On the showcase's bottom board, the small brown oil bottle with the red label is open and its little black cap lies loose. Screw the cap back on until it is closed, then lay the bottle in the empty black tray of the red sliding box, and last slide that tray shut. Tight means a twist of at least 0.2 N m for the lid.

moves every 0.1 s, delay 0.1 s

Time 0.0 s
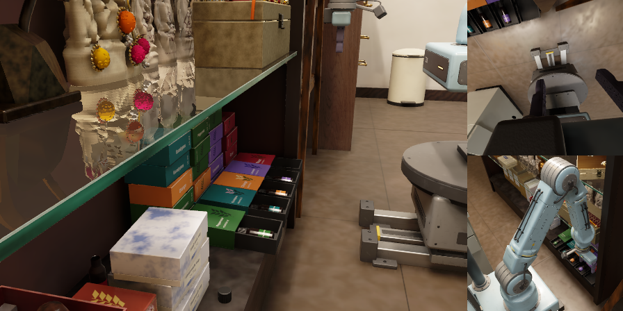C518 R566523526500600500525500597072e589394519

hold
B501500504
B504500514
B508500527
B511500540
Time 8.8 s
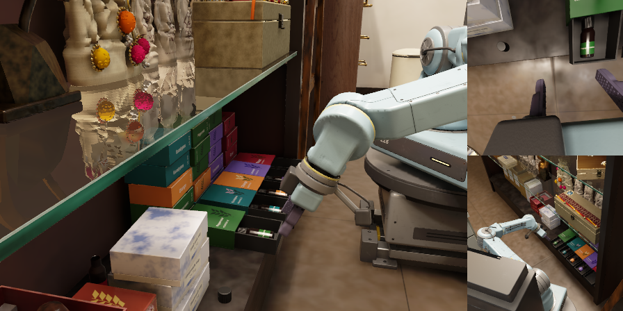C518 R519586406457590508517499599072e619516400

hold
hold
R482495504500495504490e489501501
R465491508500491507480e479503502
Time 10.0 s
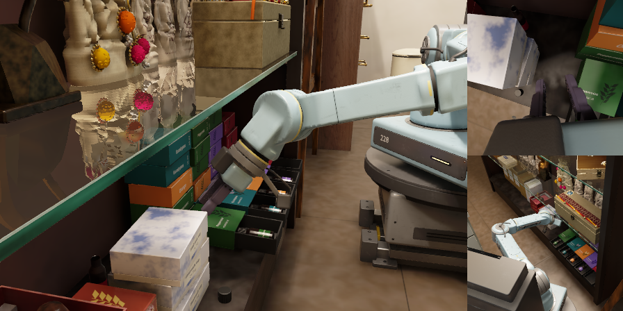C518 R484579410435574486478500598029e596522405

R474499489497488509500
R482499489498493504500
R492500493499496501500
hold
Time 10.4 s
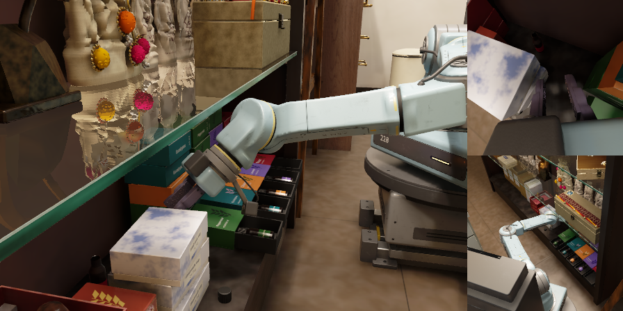C518 R473578406430564470461500592029e588530408

R500500500
hold
R500500499
R500500493
R500500487
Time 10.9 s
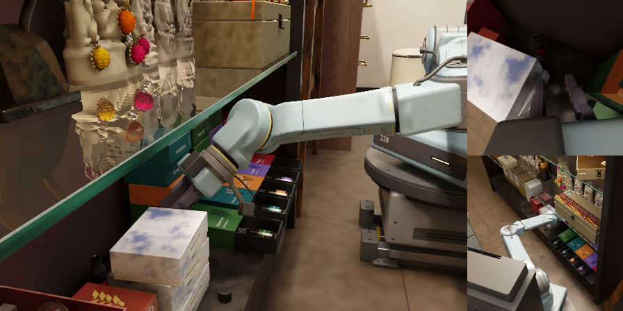C518 R472578405430564469460500591029e587530408

R501500485
R501500484
R501500483500501500500
R501499484e503502499
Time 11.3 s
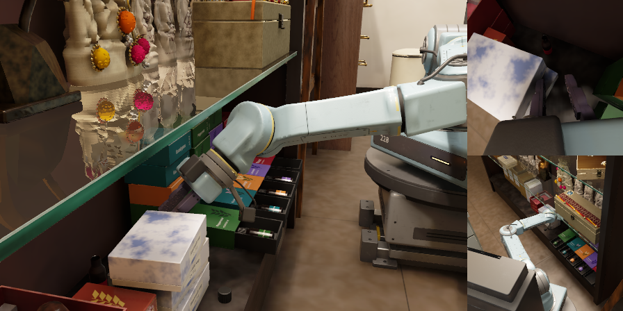C518 R472578399430564469460500591029e588529408

R501499486e503503499
R501500489e502500499
R501500493e502499499
Re500498500
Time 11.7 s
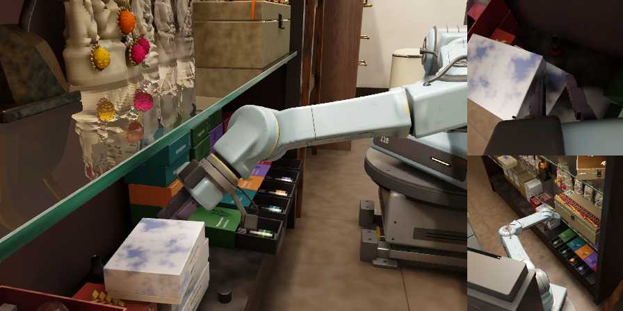C518 R473578393430564470461500592029e589530407

R500500500
hold
hold
hold
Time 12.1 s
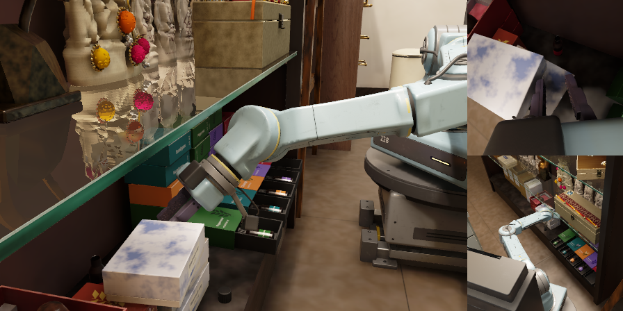C518 R473578393430564470460500592029e589529407

R493500505501498500500
R485501510502496500500
R478502509503493500500
R474502504505490500500
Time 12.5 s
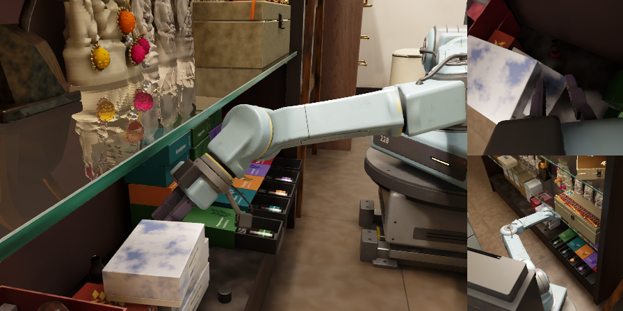C518 R470578395431565468458499591029e585530409

R471503501505490500500
R472506497503490499500
R473509494502490498500
R476511493502491498500
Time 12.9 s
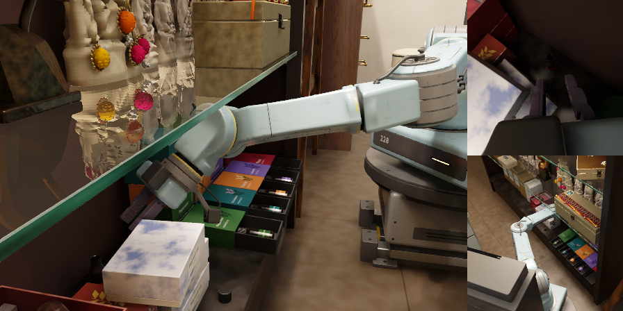C518 R458580395436567463445494583029e571531417

R482512491502491498500
R488511492502491498500
R494506495501494499500
hold
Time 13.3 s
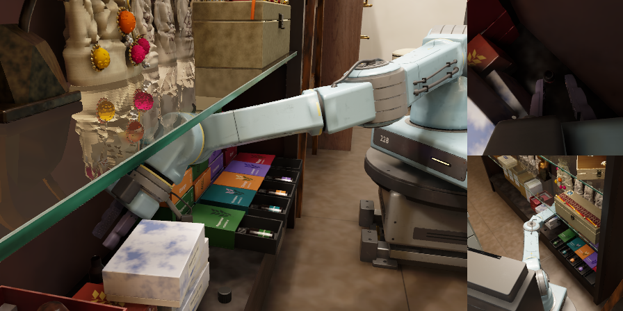C518 R450585392444571457434493574029e557533428

hold
hold
R498505497501498501500
R497509494502495502500
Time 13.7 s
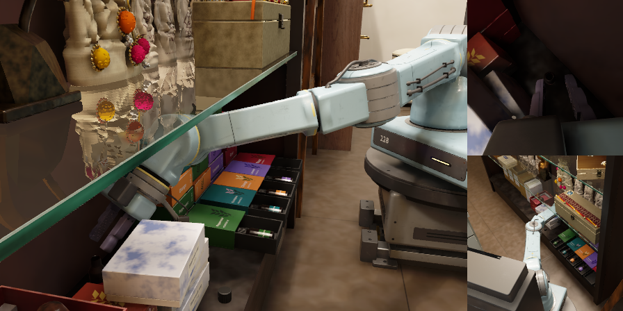C518 R449585391445571456432492573029e556534429

R496511495503494502500
R495509496502495502500
R496507497501496502500
R497505498501497502500
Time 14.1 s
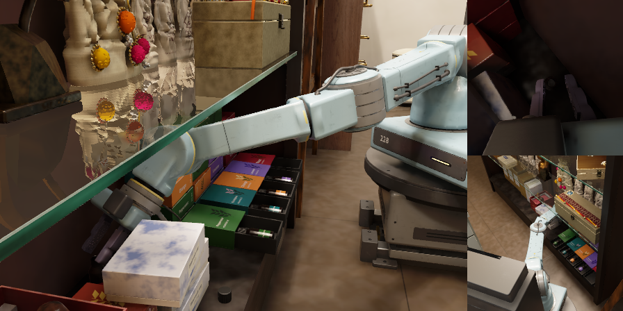C518 R447590389446571454427488567029e552537434

hold
R499501500
hold
R500500500500500500471
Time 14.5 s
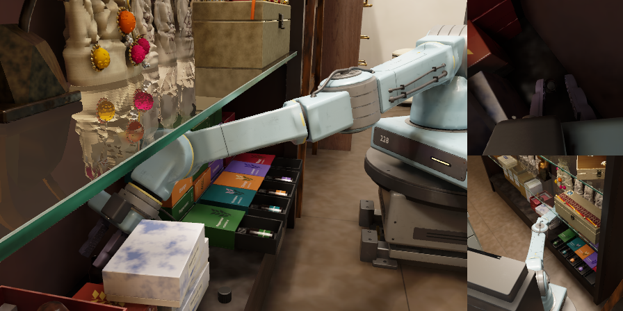C518 R447591389446570454426486565029e551538436

hold
hold
hold
hold
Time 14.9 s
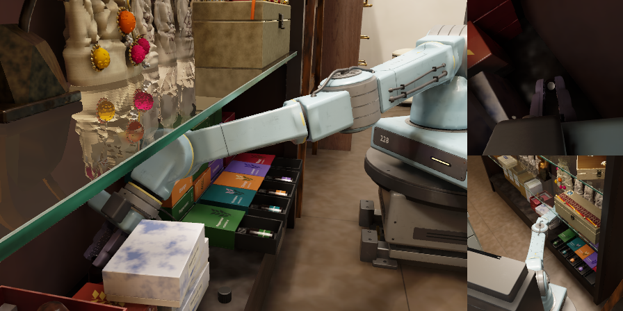C518 R447590389446570453425486565015e551538436

hold
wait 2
R503497505500505498500
R506492510500510496500e515496482
R509486513499516495500
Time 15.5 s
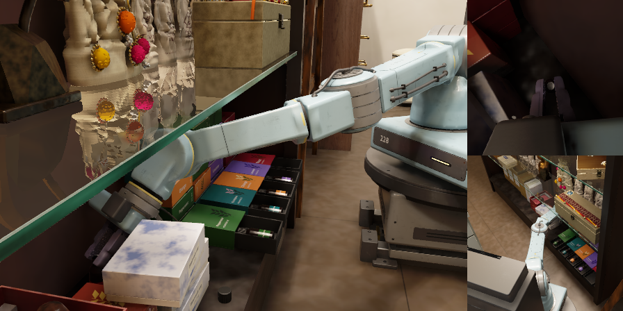C518 R447590390446571455427487567014e552537434

R512484516499522496500
R514481516499524499500
R515480515499524502500
R517481516500524505500e536502474
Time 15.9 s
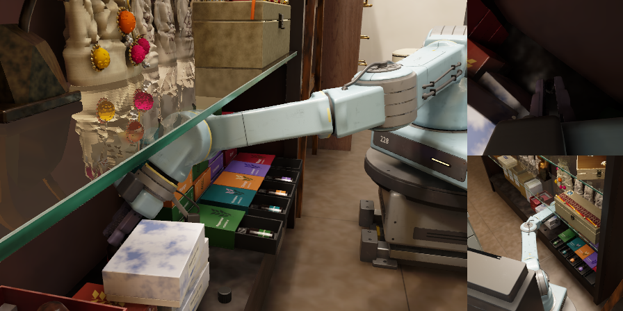C518 R452583396438573471449492586014e563533423

R519484517501524507500e538509477
R523488520500523507500e538508479
R528492522498520505500e537509482
R532499518496515501500
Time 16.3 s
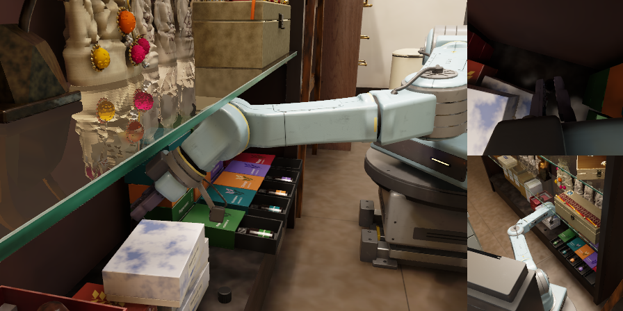C518 R461576404426567495484490598014e580535412

R535506513495510498500
R537511508495505497500
R538514503496502497500e534503489
R538515500498501497500e533506491
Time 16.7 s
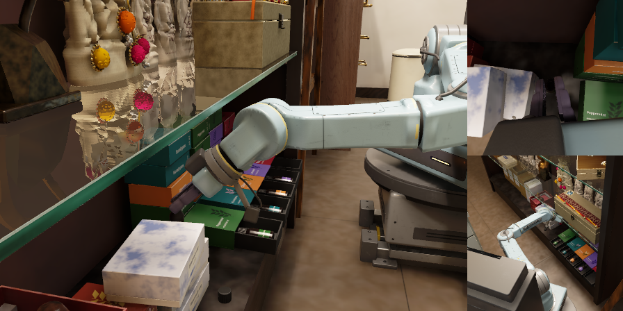C518 R476578410426567502499497600014e595536406

R537517500499500496500e532507493
R536516499499499497500
R535516498500499497500
R529513498
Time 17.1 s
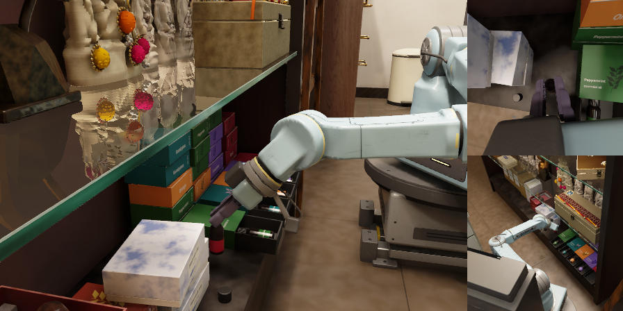C518 R492585410429571500500500600014e609539403

R521510499500501499500
R512509500
R505508500500500499523
hold
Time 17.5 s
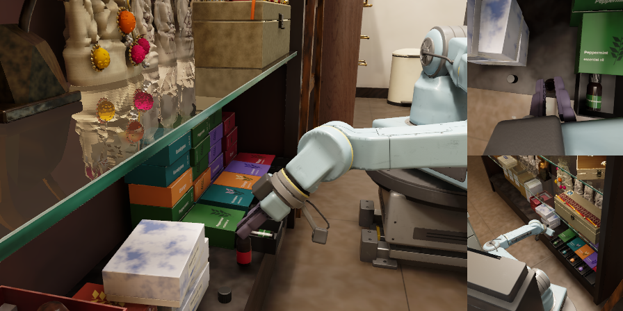C518 R502590409430572500500500600014e618541402

R500502500
hold
hold
R500500500
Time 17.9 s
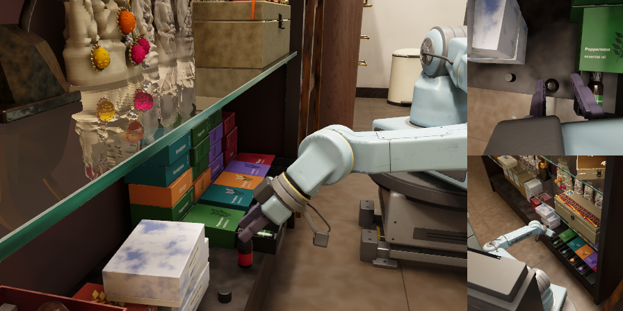C518 R502591409431572500500500600037e618542402

hold
hold
R509498499
R519496498
R524495497e524500499
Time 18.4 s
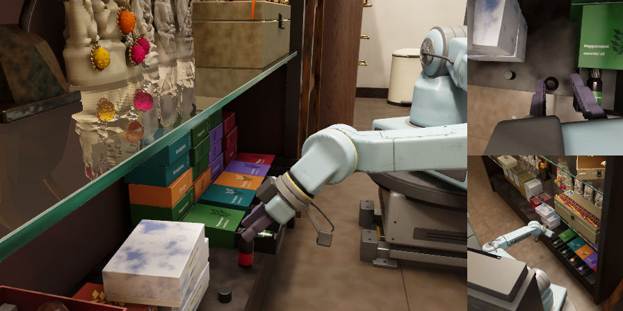C518 R505590409431572500500500600037e619541402

R522496495500500499500
R512504478500501495500
R499512460500502489500
R484515454500499485500e458480499
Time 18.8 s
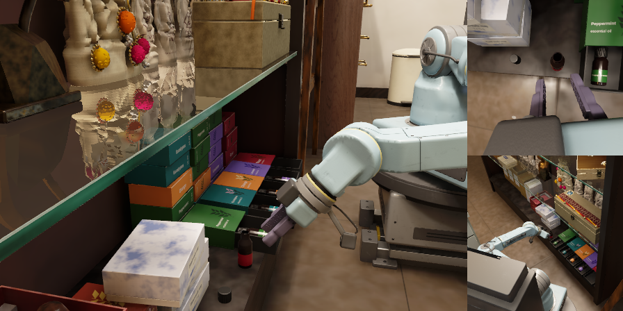C518 R512591402435576500501500600037e627539401

R475515459500496483500e444486504
R472513468500494484500e442492509
R475508476500493486500
R485506488500495492500
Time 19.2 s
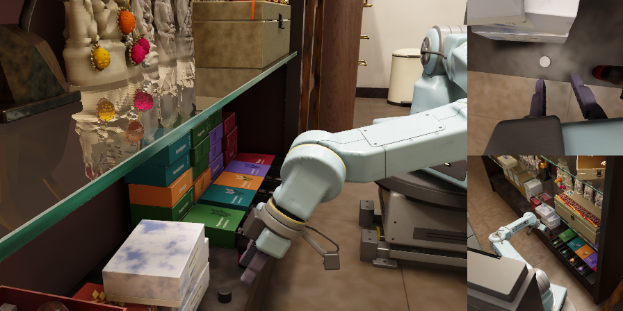C518 R502597386455589498495499600037e605532403

R494502496
hold
hold
R497504501500500506497
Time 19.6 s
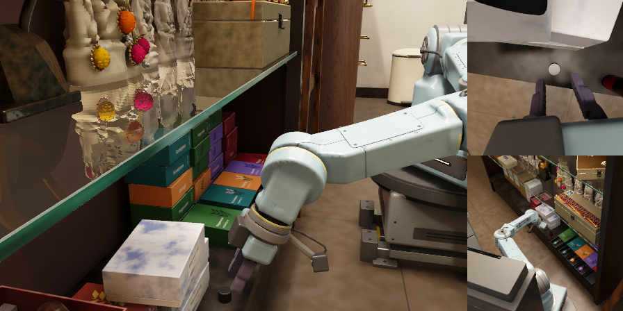C518 R499598384459591497492500600037e597531405

R494508501499500513495
R493510502499500515500
R492509503499500514497
R494508502499500511500
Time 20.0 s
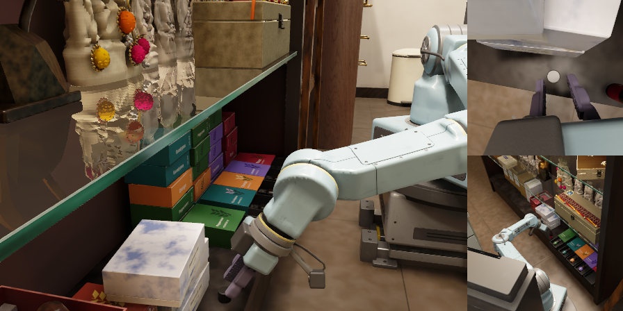C518 R497601384444583496492500600030e602538404

R496507502499500507500
R498504501499500504500
hold
hold
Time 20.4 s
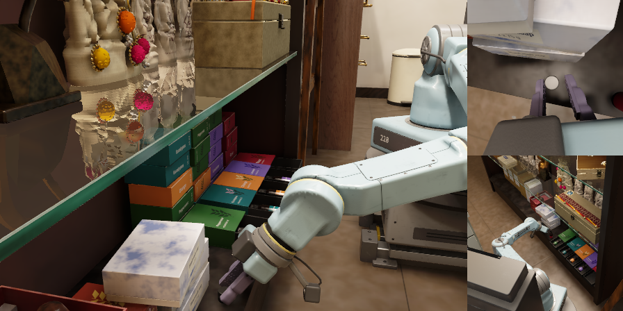C518 R495603385436577494492500600029e605543405

R500500501500500500471
hold
hold
hold
hold
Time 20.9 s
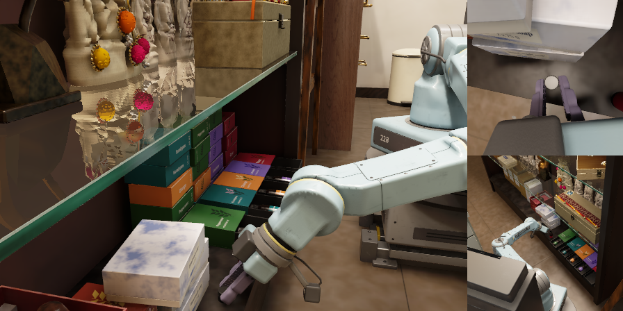C518 R495603385436577494492500600020e605544405

hold
hold
hold
R503486503501494500500e506490496
R506472508501487500500e511479493
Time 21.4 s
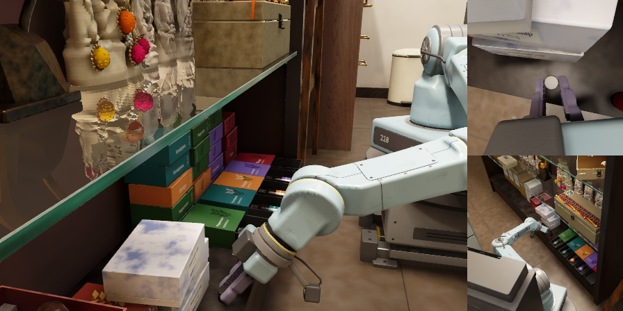C518 R495603385436577494491500600020e605544405

R508467510501483501500e514481494
R508469511501481501500e511485496
R508475513501480501500
R508481516501479501500
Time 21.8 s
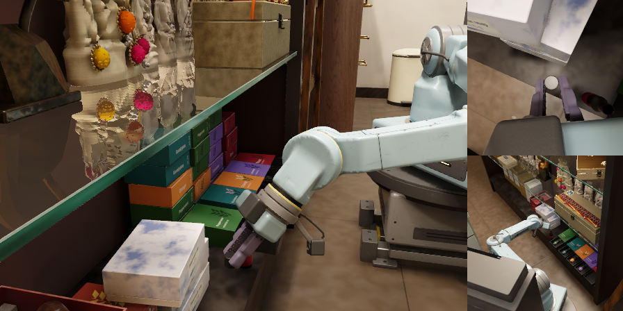C518 R499589390439576479465499594020e610536402

R508487518501477501500
R508493520501476502500
R509497520500475502500
R509500522500474502500
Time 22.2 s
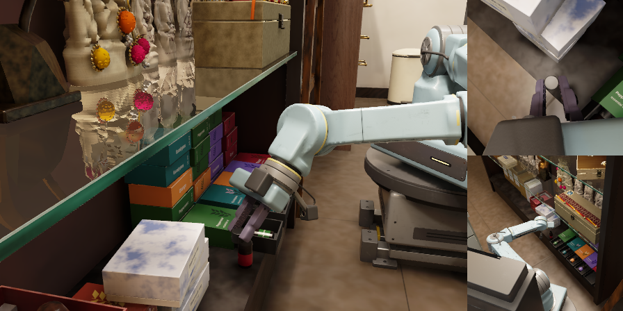C518 R502584398448575460436497576020e609533402

R508501523500474502500
R508502523500474502500e473501507
R507502520500477501500
R504502513500485500500
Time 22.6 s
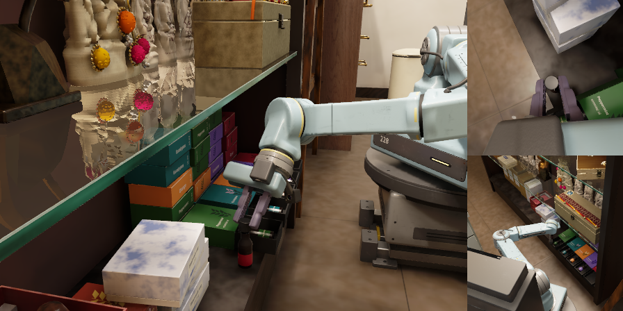C518 R506585408464574442412494547020e599533404

hold
R500500500500499500500
hold
R500501500500500502500
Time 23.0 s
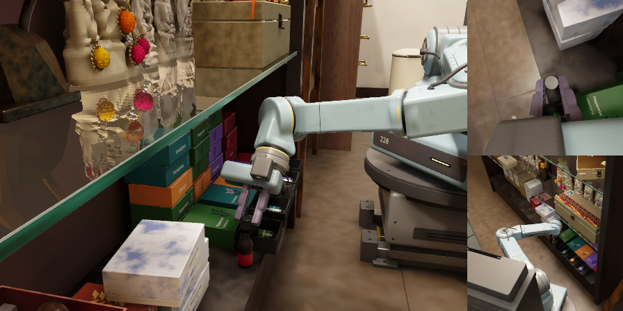C518 R507585410470573439408494539020e594532406

R501504500498500511500
R502507500496500520500
R502506501497500517500
R501504501498500508500e511517500
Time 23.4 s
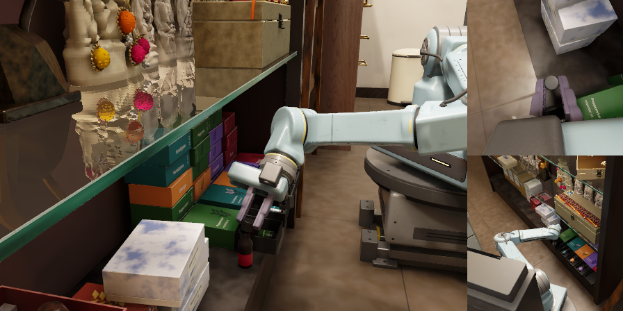C518 R507587410457564437411479539020e599538405

R498502499499500503500
R496501499500500500500
R496501499502500492500
R498502499504500484500
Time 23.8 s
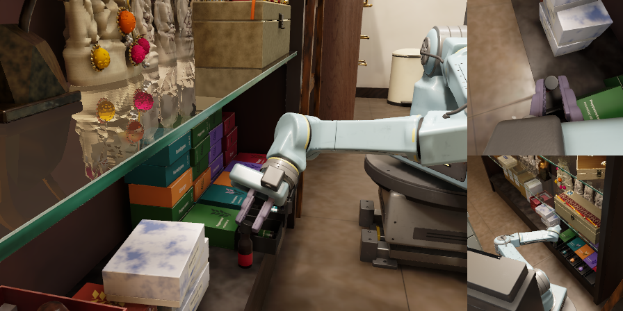C518 R506587410455562436411476539020e601542405

R499502500505500480500
R500501500504500481500
R501501501503500488500
R501502500
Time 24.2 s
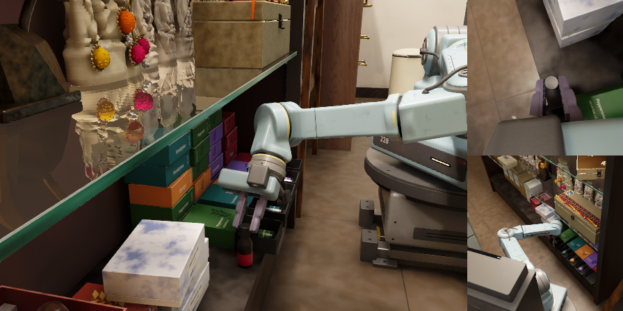C518 R506588410474576440408498539020e592533407

R501502500500500499500
R500501500
hold
hold
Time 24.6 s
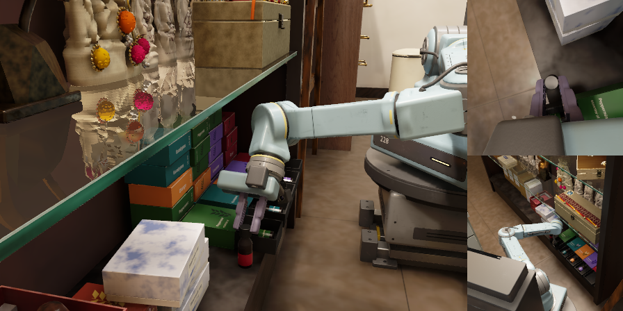C518 R506589410475577441408500539020e591532407

R500504500
R500507500
R500509500
R500511500501503500500
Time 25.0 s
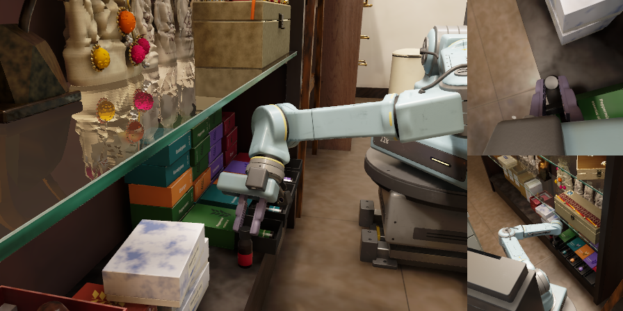C518 R506589410475576440408500539020e591533407

R500511499501515499500e519514495
R499511498501527499500e531516492
R499511498501534499500e537513491
R499511498501536498500e536507492
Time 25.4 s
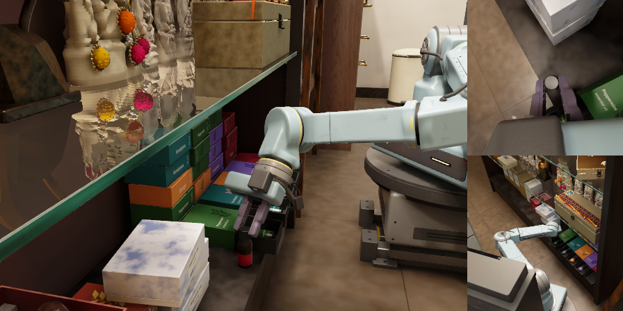C518 R505590409459575449422499562020e598536405

R498511499501534498500e530503494
R498511499501532498500e520497496
R499512500500531497500e516491496
R499512500500530497500e505480497
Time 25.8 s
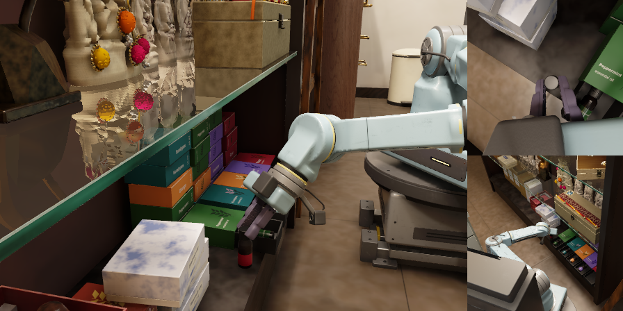C518 R504590409439575475461499592020e612535402

R499512500500526497500e495467498
R499512500500520497500e487464500
R500512500500517497500
R500512500500515498500e485476503
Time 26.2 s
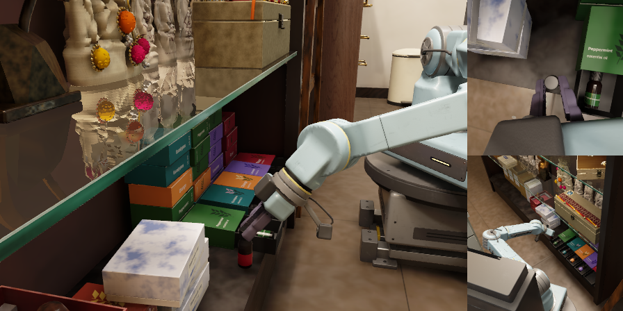C518 R503590409434575497495499600020e613523401

R500512500499514498500e486484503
R500512500498514497500e494502501
R500512500498516497500
R499512500499517498500
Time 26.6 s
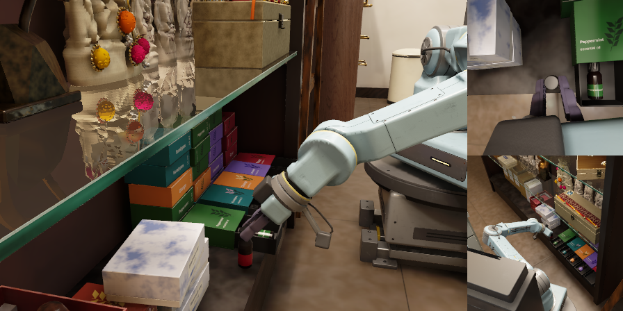C518 R503590409435575511516499599020e610516401

R499511500499518498500
R499512501498520498500
R499512501498527498500
R498511502498533499500
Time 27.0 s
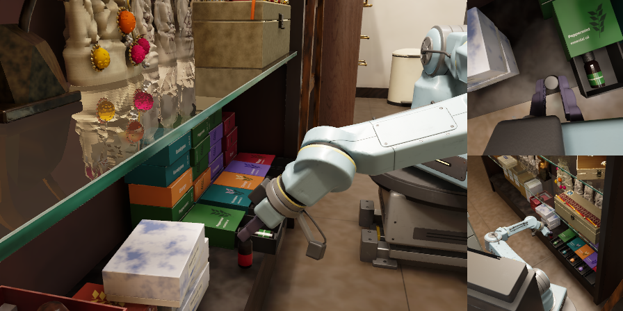C518 R502590409441575529544499590020e611528401

R498511502498535499500
R498511502498535499500
R499511503498535499500e457513515
R499511503497535500500
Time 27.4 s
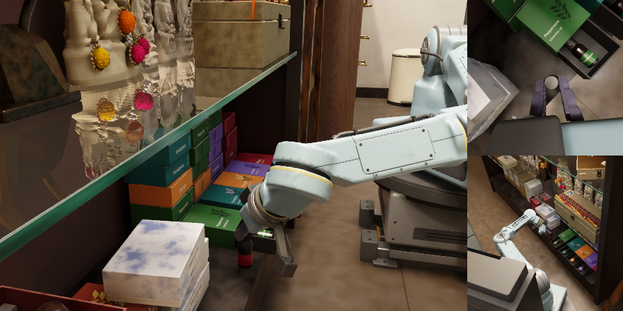C518 R502590410463575555583499556020e599537405

R499511503497536500500
R500511503498535500500
R501511503498531500500
R501511503497528500500
